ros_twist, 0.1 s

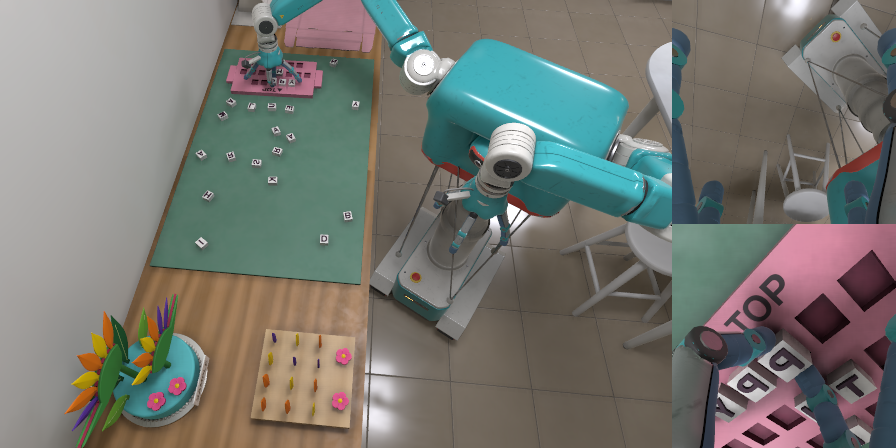R 132 -746 36, 0 0 -100, -85 -52 0, 22, tips 0 -16 123, 88 0 115, 0 19 124, -89 0 114. L 417 34 271, 0 0 -100, 0 -100 0, 126, tips 0 73 123, 73 0 123, 0 -73 123, -73 0 123. Base. Camera 929 49 983, -42 -28 -86, -58 82 2

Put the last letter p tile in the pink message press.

right_twist: {linear: {x: 0.000, y: 0.000, z: 0.000}, angular: {x: 0.00, y: 0.00, z: 0.00}}
right_gripper: {position: 0.020}
right_thumb: {thumb_x: 0.000, thumb_y: -0.014, thumb_z: 0.005}
right_index: {index_x: -0.009, index_y: 0.000, index_z: 0.010}
right_middle: {middle_x: 0.000, middle_y: 0.021, middle_z: 0.006}
right_ring: {ring_x: 0.000, ring_y: 0.000, ring_z: 0.000}
left_twist: {linear: {x: 0.000, y: 0.000, z: 0.000}, angular: {x: 0.00, y: 0.00, z: 0.00}}
left_gripper: {position: 0.126}
left_thumb: {thumb_x: 0.000, thumb_y: 0.000, thumb_z: 0.000}
left_index: {index_x: 0.000, index_y: 0.000, index_z: 0.000}
left_middle: {middle_x: 0.000, middle_y: 0.000, middle_z: 0.000}
left_ring: {ring_x: 0.000, ring_y: 0.000, ring_z: 0.000}
cmd_vel: {linear: {x: 0.000, y: 0.000}, angular: {z: 0.00}}
